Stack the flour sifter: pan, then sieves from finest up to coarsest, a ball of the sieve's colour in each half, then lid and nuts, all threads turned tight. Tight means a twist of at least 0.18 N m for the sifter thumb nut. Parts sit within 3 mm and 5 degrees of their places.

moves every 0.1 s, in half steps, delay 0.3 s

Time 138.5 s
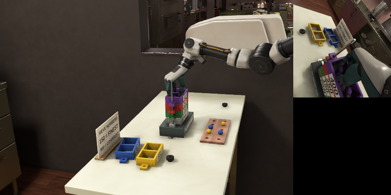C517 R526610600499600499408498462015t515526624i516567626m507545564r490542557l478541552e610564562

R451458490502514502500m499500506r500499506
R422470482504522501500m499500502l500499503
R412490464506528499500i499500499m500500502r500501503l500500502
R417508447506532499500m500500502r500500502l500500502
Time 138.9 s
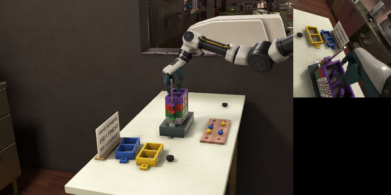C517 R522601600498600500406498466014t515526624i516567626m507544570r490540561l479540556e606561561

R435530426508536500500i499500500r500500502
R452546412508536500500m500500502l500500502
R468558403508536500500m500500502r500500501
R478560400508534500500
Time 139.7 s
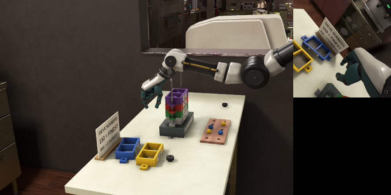C517 R500615572501600509401500510014t515526624i515568626m506544574r490540566l478539559e595574533

R497558402506516499500
R498554408504510501500
R501546428
R501534451
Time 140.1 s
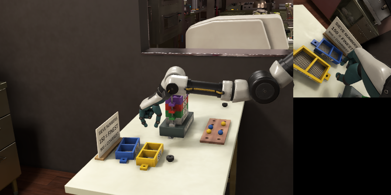C517 R498628552504599513403500525014t515526624i515568626m506544574r490540566l479539560e596580516

R501516477
R502506491
hold
R502496498
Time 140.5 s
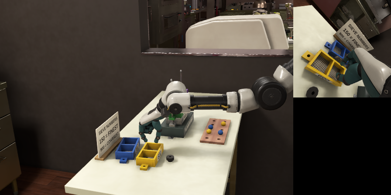C517 R498636541503599513404500527014t515526624i515568626m506544574r490540566l479539560e597582509

hold
Rt500499500i500502500m500500501
Rt499491502i500511502m499501512
Rt499477502i503523502m498510532
Rt500468500i506531499m498537547
Rt501470497i508526497m498557538
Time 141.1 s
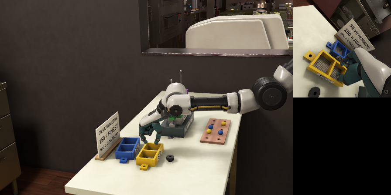C517 R498636541503599513404500527018t515524625i515571626m506543577r490540566l479539560e597582509

Ri506516497m502546519
Rm502529502
Rm502513499
hold
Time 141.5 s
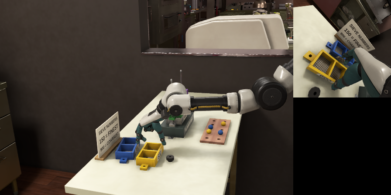C517 R498636541503599513404500527094t515490624i523604625m504594626r490540566l479539560e597582509

R502508500t500504501i500495500m500495500
R502530500m500495500
R502544498t500509501m500495500
R502544498m500496500
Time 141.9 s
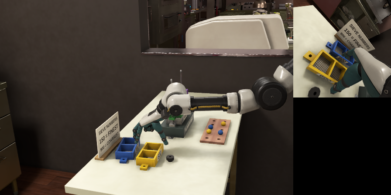C517 R498636541503599513404500527096t515488623i523603625m506605625r490540566l479539560e597582509

R502530498
R502512500i501507498m500499500
Rt500505501i501505499m500498500r500500499l500500499
Rt500509501i500502499m500496500r500500497l500500497
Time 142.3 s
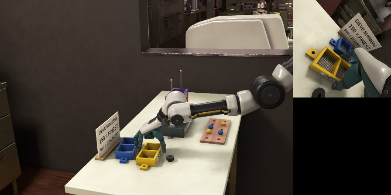C517 R498645541504599513404500527084t515497624i523595627m506598625r490540566l479539560e595580510

Rt500510501i500499500m500495500
Rt500508500i500497500m500495500r500500497l501500497
R502496498t499492499i501501499m500503500r500500502l500500502
Rr500500502l500500502
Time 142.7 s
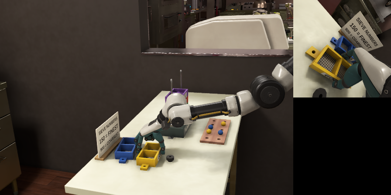C517 R498646541503599513404500527076t516505625i523598627m506594625r490540563l479539558e595580510

R500498498t499490499i500500499
Rt500496500r500500502l500500501
Rt501499500
R502496498
